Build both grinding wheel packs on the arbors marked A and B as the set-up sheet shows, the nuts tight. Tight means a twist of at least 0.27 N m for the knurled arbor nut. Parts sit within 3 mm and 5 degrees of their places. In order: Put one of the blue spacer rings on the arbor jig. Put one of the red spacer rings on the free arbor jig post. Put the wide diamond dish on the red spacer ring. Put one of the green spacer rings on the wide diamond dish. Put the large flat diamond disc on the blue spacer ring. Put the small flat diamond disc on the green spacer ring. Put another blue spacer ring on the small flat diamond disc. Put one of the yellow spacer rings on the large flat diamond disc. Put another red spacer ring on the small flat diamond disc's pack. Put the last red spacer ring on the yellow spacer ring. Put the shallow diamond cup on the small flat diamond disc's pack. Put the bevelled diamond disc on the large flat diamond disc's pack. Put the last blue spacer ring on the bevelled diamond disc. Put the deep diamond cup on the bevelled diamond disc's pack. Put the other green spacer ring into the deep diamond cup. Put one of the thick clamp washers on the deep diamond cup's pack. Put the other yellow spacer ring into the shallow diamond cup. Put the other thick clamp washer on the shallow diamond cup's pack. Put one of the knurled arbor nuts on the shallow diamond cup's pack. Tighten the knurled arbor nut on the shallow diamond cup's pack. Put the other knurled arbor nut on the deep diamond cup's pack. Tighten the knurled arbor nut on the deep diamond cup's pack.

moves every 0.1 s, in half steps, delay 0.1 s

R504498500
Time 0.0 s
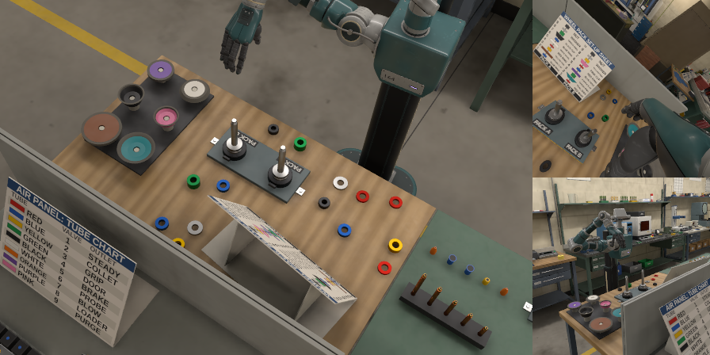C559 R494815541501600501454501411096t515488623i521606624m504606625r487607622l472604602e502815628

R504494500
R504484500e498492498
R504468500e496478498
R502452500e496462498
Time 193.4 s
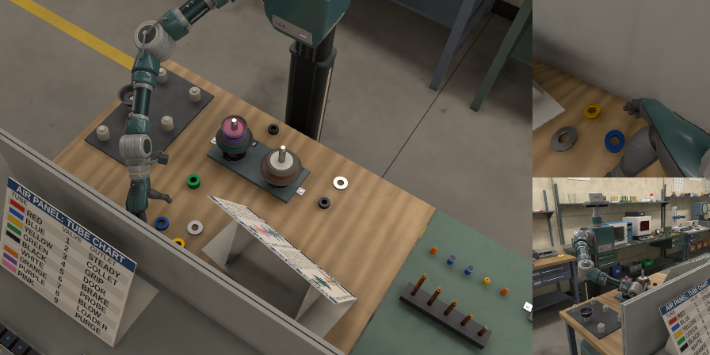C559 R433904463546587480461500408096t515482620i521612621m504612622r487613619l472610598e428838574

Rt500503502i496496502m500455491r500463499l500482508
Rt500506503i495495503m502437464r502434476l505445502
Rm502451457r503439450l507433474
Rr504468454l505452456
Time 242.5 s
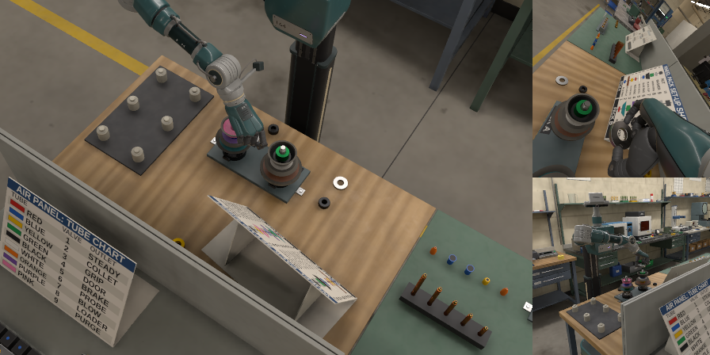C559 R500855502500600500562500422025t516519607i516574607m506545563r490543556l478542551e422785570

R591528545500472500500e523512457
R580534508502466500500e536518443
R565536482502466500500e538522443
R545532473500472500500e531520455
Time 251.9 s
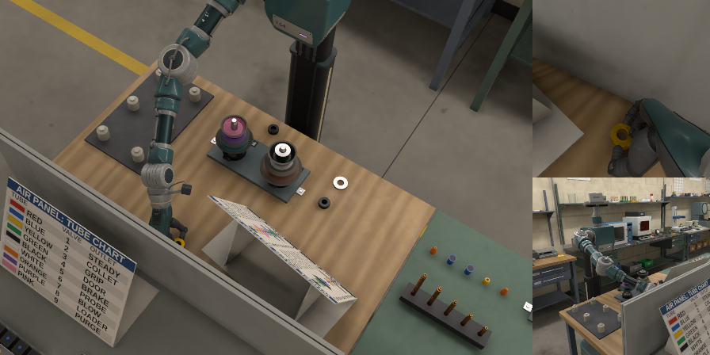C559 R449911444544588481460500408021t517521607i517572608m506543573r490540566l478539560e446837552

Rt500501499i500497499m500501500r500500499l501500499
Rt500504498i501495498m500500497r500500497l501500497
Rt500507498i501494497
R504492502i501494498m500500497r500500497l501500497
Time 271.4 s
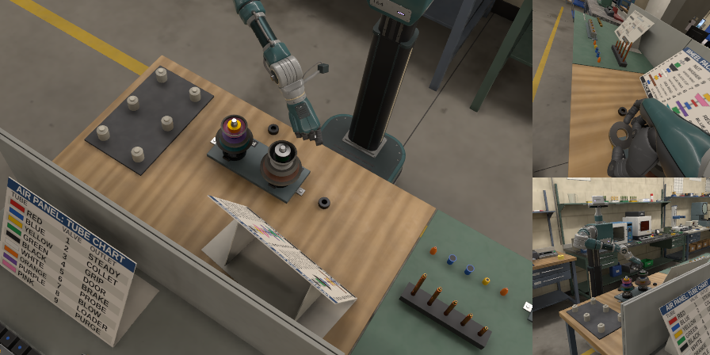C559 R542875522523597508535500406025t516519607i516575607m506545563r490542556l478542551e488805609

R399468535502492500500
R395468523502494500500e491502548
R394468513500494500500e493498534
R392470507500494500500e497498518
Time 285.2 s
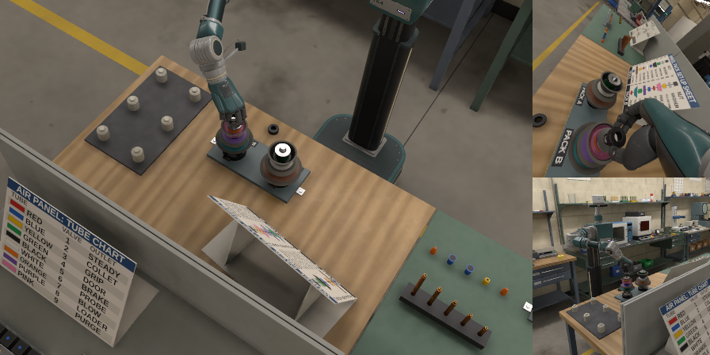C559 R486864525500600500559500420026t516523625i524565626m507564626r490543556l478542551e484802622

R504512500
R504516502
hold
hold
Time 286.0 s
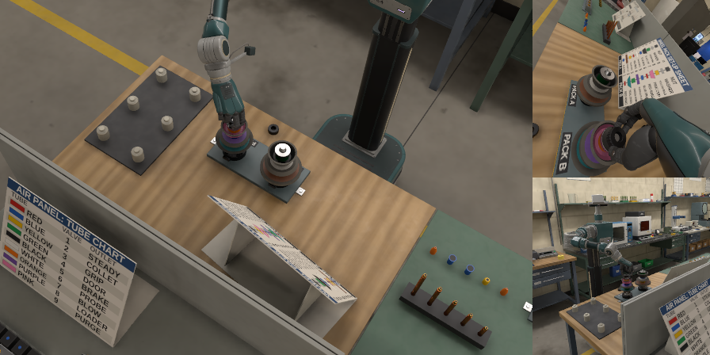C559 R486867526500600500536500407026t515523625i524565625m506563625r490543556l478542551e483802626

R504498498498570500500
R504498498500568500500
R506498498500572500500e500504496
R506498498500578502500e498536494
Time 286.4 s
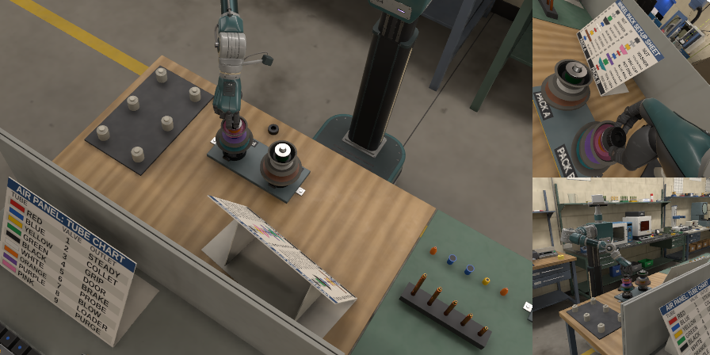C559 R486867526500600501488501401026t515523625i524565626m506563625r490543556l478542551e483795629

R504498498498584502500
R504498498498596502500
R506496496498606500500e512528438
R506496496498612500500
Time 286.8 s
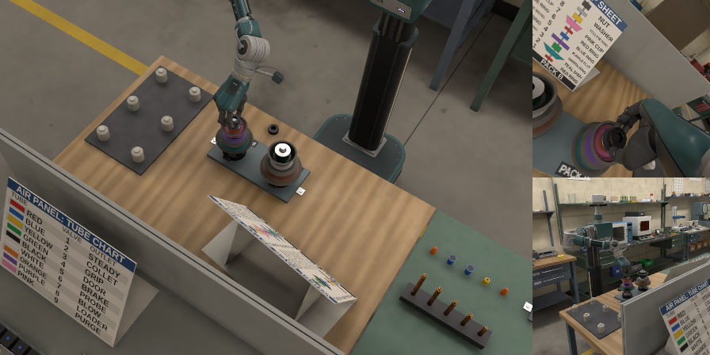C559 R486867526500600500434500425026t514523624i524564626m506564625r490543556l478542551e483800625

R506496496500600500500
R506496496500562502500
hold
Rt508522494m500489496
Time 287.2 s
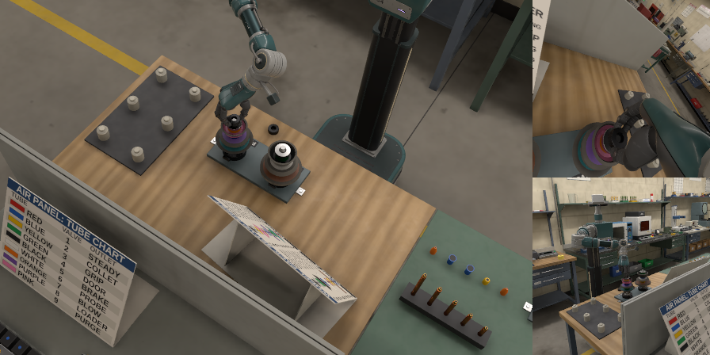C559 R486867526500600500404500472026t512523624i524564625m506565625r490543556l478542551e486804612

hold
R504498500500500500500
hold
Rt508522494
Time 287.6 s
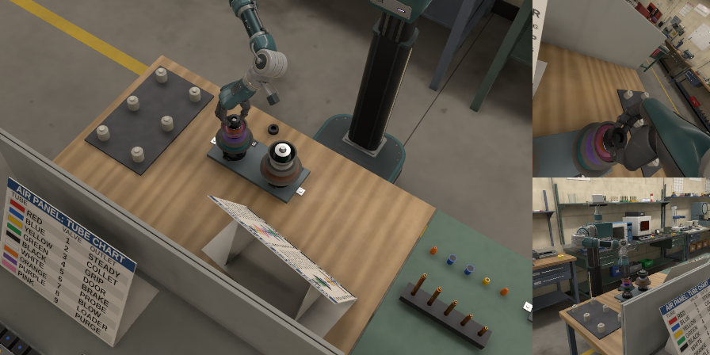C559 R486867526500600500404500472026t513523624i524564626m506564625r490543556l478542551e487804612

hold
hold
Rt504511498i499495498m500495498
Rt499500500i500499500m500501500
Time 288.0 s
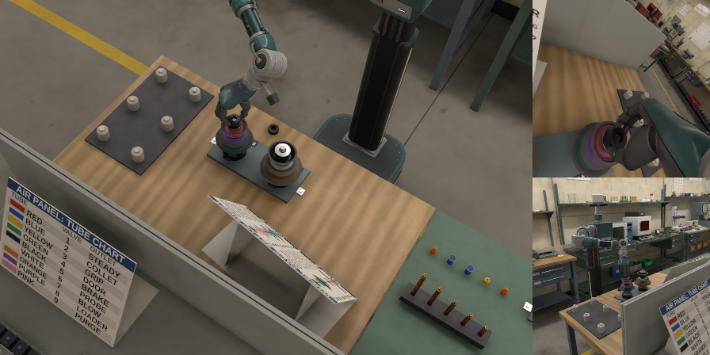C559 R486867526500600500404500472026t514523624i524564626m505564625r490543556l478542551e487804612

Rt499499500i500501500
Rt500499500i500501500m500501500
Rt500498500i500502500m500502500
Rt500498500i500503500m500502500
Rt501493500i500510500m500510499r500498504l500498502
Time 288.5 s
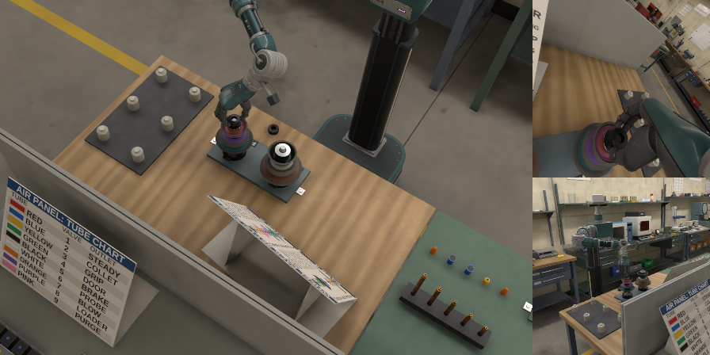C559 R486867526500600500404500472031t513521625i524566626m505567626r490543556l478542551e487804612

Rt501491500i500512500m501513499r500499503l501497503
Rt501495500m501510500r500498507l500499504
Rm501504500r500500504l500499503
Rt501501500r500500504l500500502
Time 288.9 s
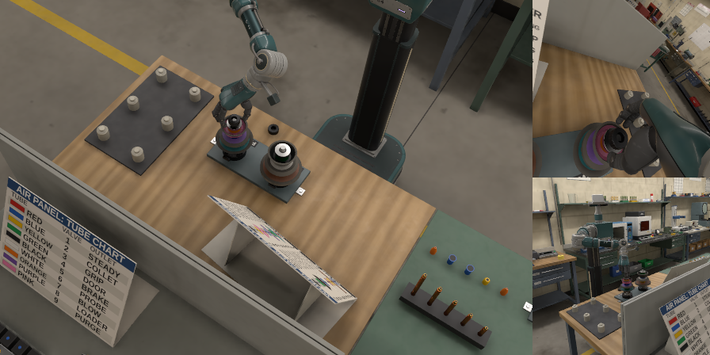C559 R486867526500600500404500472050t514513625i524578626m506579625r490542560l478539554e487804612

Rr500500502l500500502
R494498498r500500502l501500502
R478498493
R474498485500496500500r500499501l501500502
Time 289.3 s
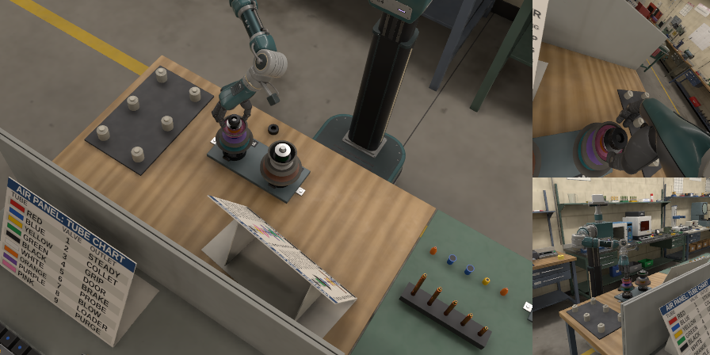C559 R486867526500600500404500472050t515514625i524579626m507580625r490541564l478539557e487804612

R485500476500486500500r500499501
R491498470500478502500r500499501l500500502
R487500470500476502500t502509500
R481498477500476502500t501511500
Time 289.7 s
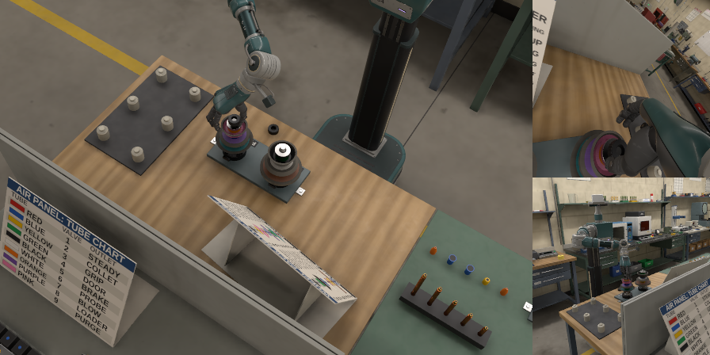C559 R482867522500600500407500464058t514506625i524579626m507580625r490540565l479539559e487805611

R476500487500474500500t499513499
R476498499500474500500t497512499
R476498511500474500500t495509499
R485498520500474502500t493504499e491496532
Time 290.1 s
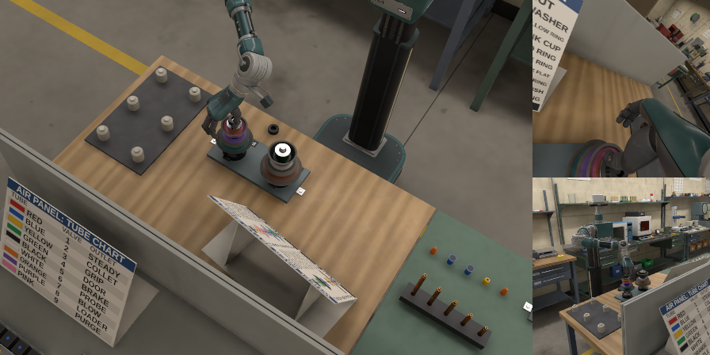C559 R478867517501600500414501449047t520517624i524579626m507580625r490540566l479539560e486805612

R497500526500474502500t492499500e491496536
R511502524500474500500t493495500e491492538
R521504523500474500500t494492501e493500532
R529504517500474500500t497489501e495504524
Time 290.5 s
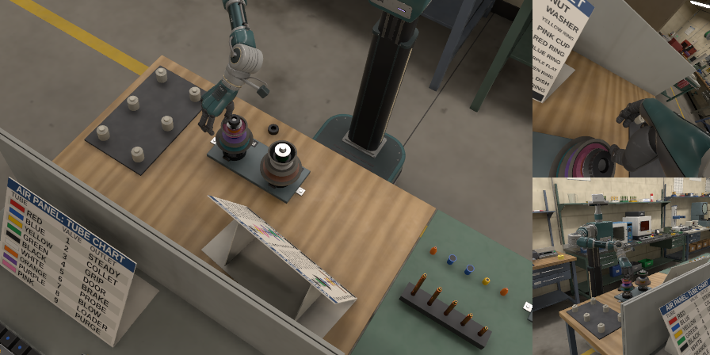C559 R476867521500600500424500435039t514525623i524579626m507580625r490540566l479539560e485803620

R538502507500474500500t500487502e498504516
R540502497500474500500t503487501e500502504
R540502485500474500500t506489501e500498498
R535500477500474500500t509494501e502502486
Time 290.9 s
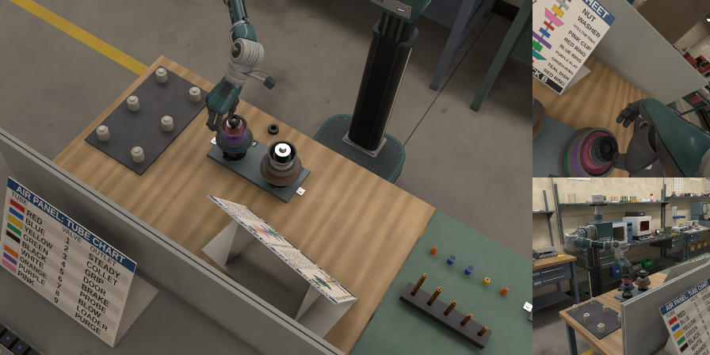C559 R481867523500600500436500423050t507514624i524579626m507580625r490540566l479539560e484803624

R529500469500474500500t511499501e502504486
R517498467498474500500t511506501e502502484
R505498466498474500500t508511501
R493498474500474500500t504514500
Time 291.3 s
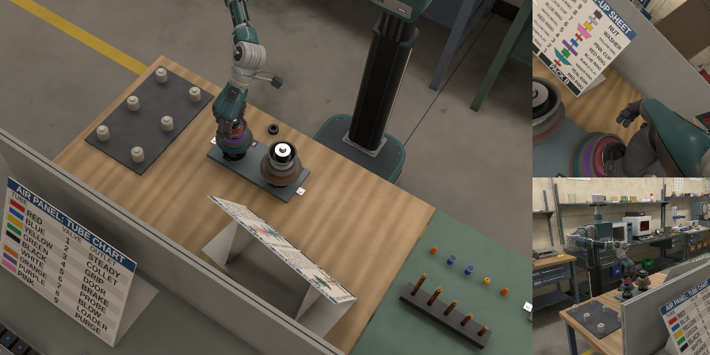C559 R486867518500600500451500413063t516501624i524579626m507580625r490540566l479539560e484803621

R483496481500474500500t500514500
R478498495500474500500t497512499
R478500507500474500500t495508500
R483502517500474500500t493503500
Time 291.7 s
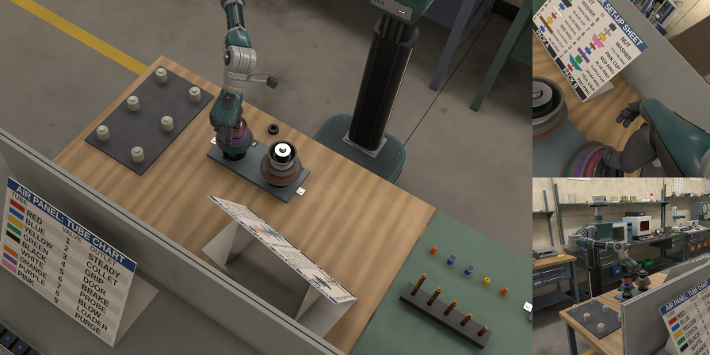C559 R484867514500600500467500405047t524517624i524579626m507580625r490540566l479539560e485804619

R493502526500474502500t491498500
R503502530500474502500t490493500
R515502532500474500500t492489501
R525504529500474500500t496485501e497502522
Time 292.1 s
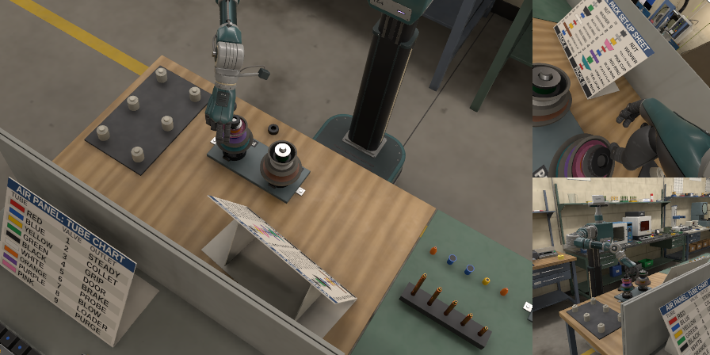C559 R481867517499600500484500401037t515527623i524579626m507580625r490540566l479539560e484804623

R537504523502474500500t500484502e500502512
R544504511502474500500t504487501e500500502
R544502497500474498500t507492501
R540502487500474498500t509497501
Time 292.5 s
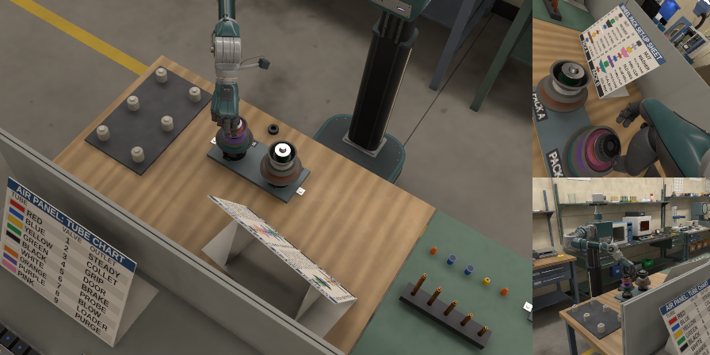C559 R485867522499600500501500400054t506510624i524579626m507580625r490540566l479539560e483804627

R533496479500474500500t509503501
R527498475500474500500t508509501
R515498470500474500500t506514501
R505498472500474498500t501518500
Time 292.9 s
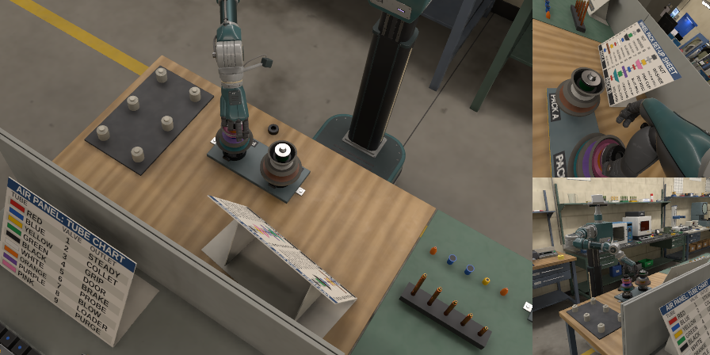C559 R491867519500600500519500402065t518499624i524579626m507580625r490540566l479539560e484805623

R491498478500474500500t496519500
R480500489498474500500t491514499
R478500503498474500500t489507499
R481502517500474500500t491501499
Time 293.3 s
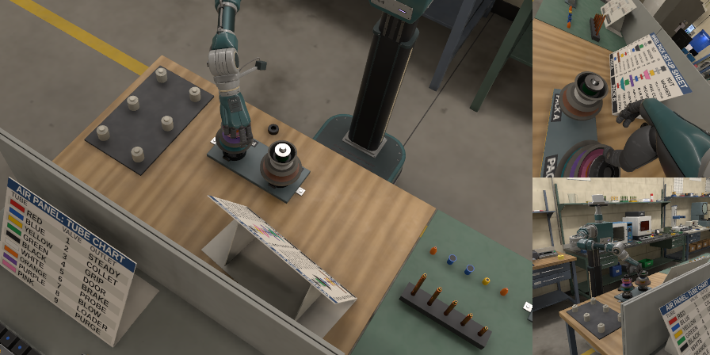C559 R490867514500600500535500406044t522521624i524579626m507580625r490540566l479539560e486808616

R489500528500474500500t494496500
R497502532500474500500t496491501
R505502536502474500500t499487502
R517502537502474500500t502485502
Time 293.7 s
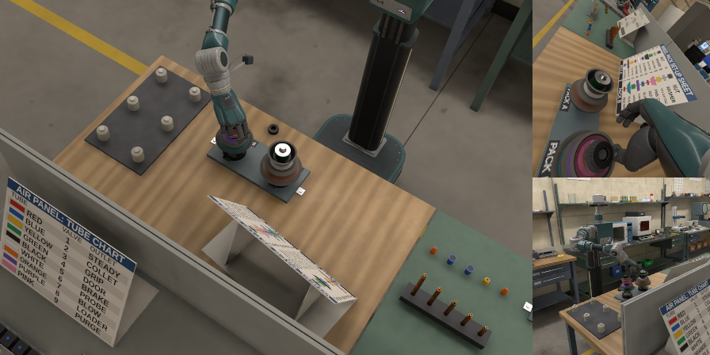C559 R487867517500600499551499414037t510527622i524579626m507580625r490540566l479539560e486810617

R529502533502474500500t506486502e498498506
R537500523500474500500t510490501
R542498511500474500500t512497501
R540500499502474500500t510502501
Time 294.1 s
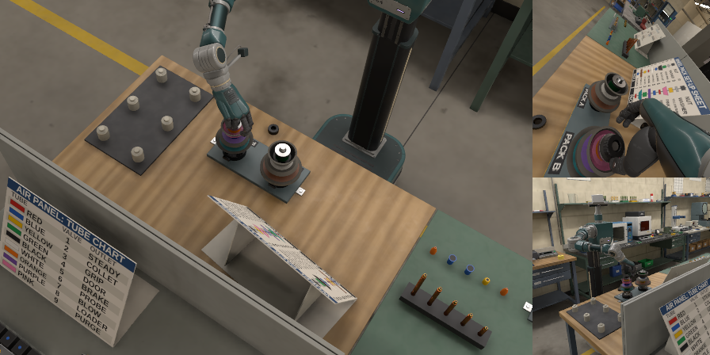C559 R489867523500600500565500424057t509507624i524579626m507580625r490540566l479539560e485810620

R536500489502474500500t506506501
R529500483500474500500t503510500
R521500477500474498500t499513500
R509500476500474500500t496515500
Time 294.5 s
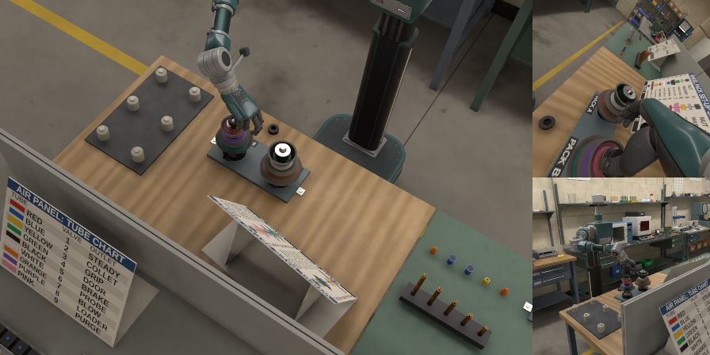C559 R495867523500600500577500437061t524503624i524579626m507580625r490540566l479539560e486811615

R497500478500474500500t494512500
R485500484498474500500t489510500
R476500495500472500500t486502500
R474502511500472500500t487496500
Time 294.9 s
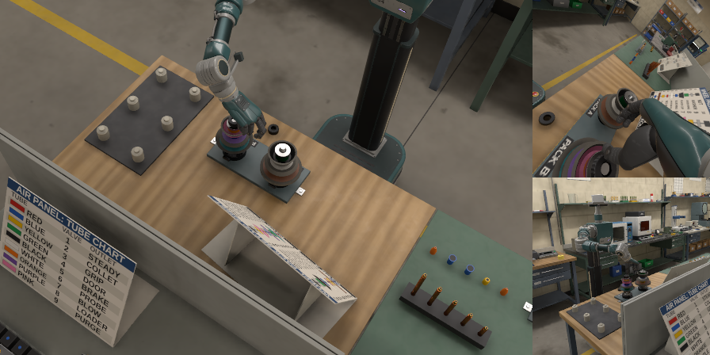C559 R496867518500600500587499451041t526523624i524579626m507580625r490540566l479539560e490812606

R477502523500474500500t487491501
R485502532500474500500t491488501
R493500538502474502500t497486501
R503500540502474502500t503488501
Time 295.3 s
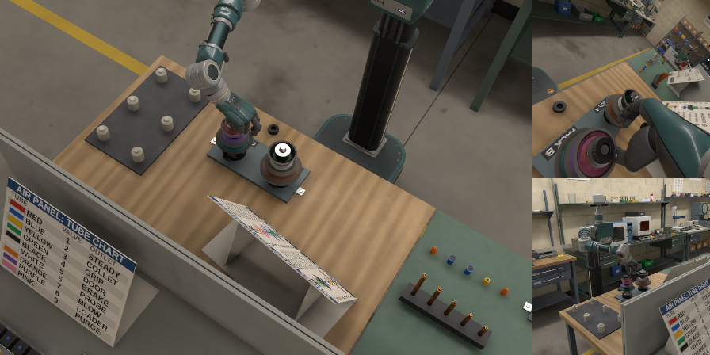C559 R491867521501600499594499467042t507523623i524579626m507580625r490540566l479539560e491812602

R515500538502474500500t506491501e496492506
R525500531502474500500t509496501e500496506
R533498521500476500500t512502501e500500498
R536500511500476500500t512507501
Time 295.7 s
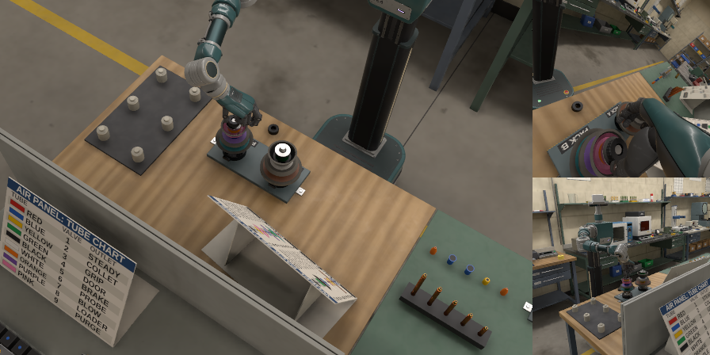C559 R491868528500600500599500484060t506504623i524579626m507580625r490540566l479539560e490811605

R536500501502474500500t509512501
R532500489502474500500t503515500
R525498481500474500500t498517500
R515498476500472498500t492516500
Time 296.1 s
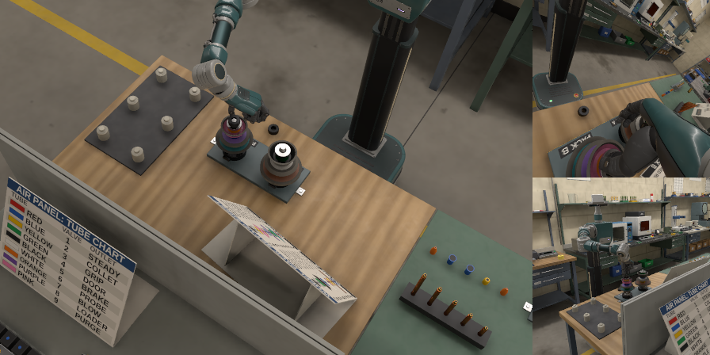C559 R496868529500600500600500500060t525505624i524579626m507580625r490540566l479539560e491811602

R501498474500472500500t488512500
R491500466500476500500t485505500
R479500457t487495500
R471502469t490491500
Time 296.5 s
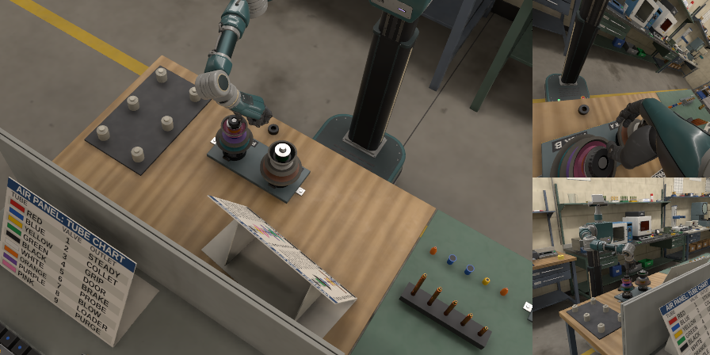C559 R497867524500600500598500517037t520527623i524579626m507580625r490540566l479539560e497811592

R464498495t496491501
R461496523t501493501
R467496539t503496501
R479498537t503498500
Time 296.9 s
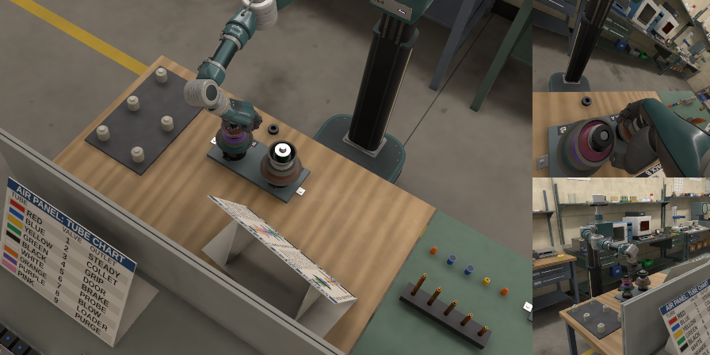C559 R489868521501600500598499519048t512516624i524579626m507580625r490540566l479539560e503810583

hold
R504498506
hold
hold
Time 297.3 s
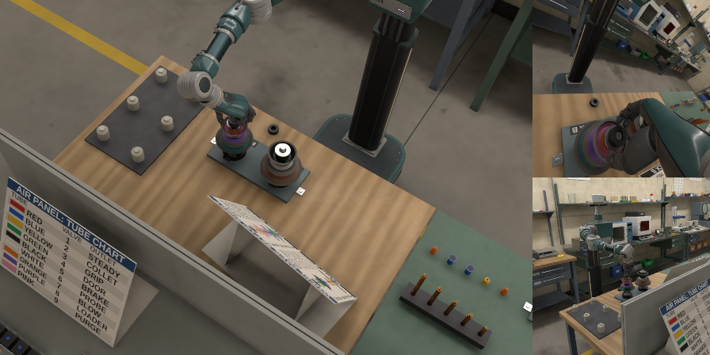C559 R486868526500600500598500519050t515514624i524579626m507580625r490540566l479539560e499810588

hold
hold
R504498504
R504498504
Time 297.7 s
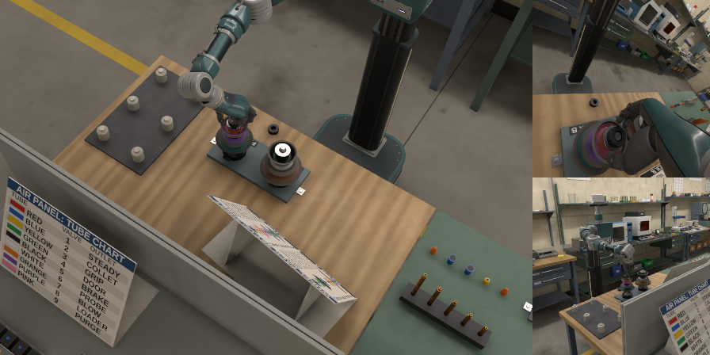C559 R486868526500600500598500519050t515514624i524579626m507580625r490540566l479539560e499810588

hold
hold
R504500504t500505500i500494500m500495500
R506502502
R506502502t500505500i500494500m500495500
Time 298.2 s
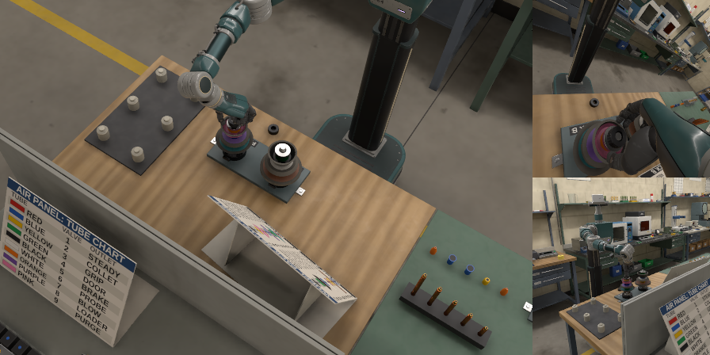C559 R486868526500600500598500519048t515515624i524578626m507579625r490540566l479539560e499810588

R506500502500504500500t500504500i500493499m500495500
R504498502500522500500t500504500i500493500m500495500e487498518
R504498504500540500500i500494500m500495500
R502498504498552500500t500504500i500495500m500495500
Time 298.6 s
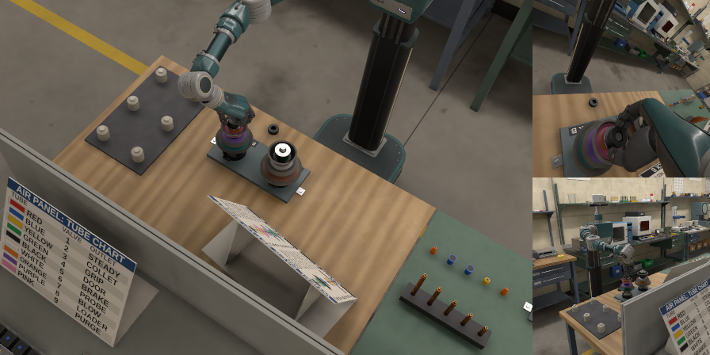C559 R486868526500600500599500514034t515521624i524569625m507572625r490540566l479539560e498810590

R504498502498554500500t500504500i499499500m499500500
R502498500498550500500i499497499m500497499
R502500500500546500500t502514497i498492498m500492497r500500498l500500498
R504500500500542500500t503523493i498486496m500488496r500500497l501500497e481498541
